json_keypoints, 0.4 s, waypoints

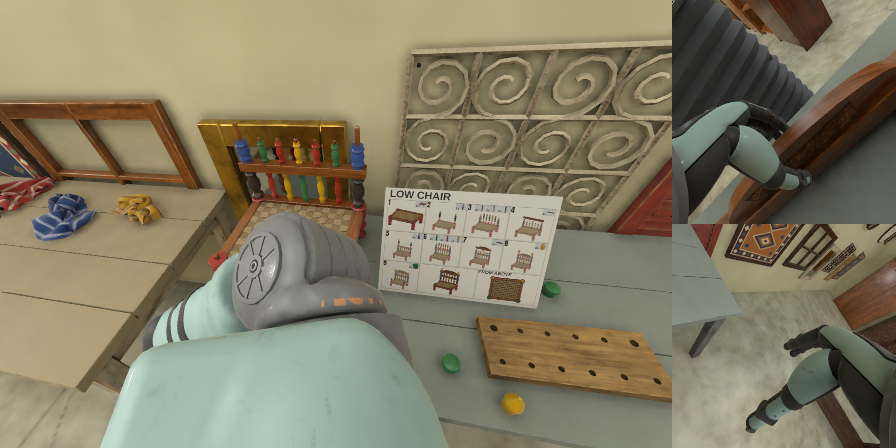R 534 -212 399, -1 0 -100, 100 0 -1, 81, tips 13 -10 103, 18 89 104, 3 90 105. L -24 387 58, 0 0 -100, 35 94 0, 50, tips 13 -8 104, 20 -70 106, 5 -70 105. Base. Head 81 43. Camera 41 83 711, 6 72 -69, 99 -15 -7
{"right": {"points": [535.1, -211.7, 518.6, 483.8, -211.6, 399.1, 584.4, -211.9, 398.2], "thumb": [12.6, -10.3, 103.3], "index": [17.8, 89.0, 104.3], "middle": [3.4, 89.6, 105.3]}, "left": {"points": [-23.4, 387.4, 178.0, -11.3, 419.8, 57.9, -35.8, 354.2, 58.1], "thumb": [12.5, -7.8, 104.5], "index": [20.2, -70.4, 105.6], "middle": [5.2, -70.3, 105.1]}, "base": [0.0, 0.0, 0.000], "head": [1.417, 0.751]}

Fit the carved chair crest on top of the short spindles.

{"right": {"points": [534.9, -211.5, 518.8, 483.6, -211.4, 399.3, 584.2, -211.7, 398.4]}, "left": {"points": [-23.8, 387.3, 176.1, -11.6, 420.0, 56.1, -36.1, 354.3, 56.2], "thumb": [12.7, -7.5, 104.4], "index": [20.2, -70.6, 105.6], "middle": [5.2, -70.2, 105.1]}, "base": [-0.2, 0.0, 0.000]}
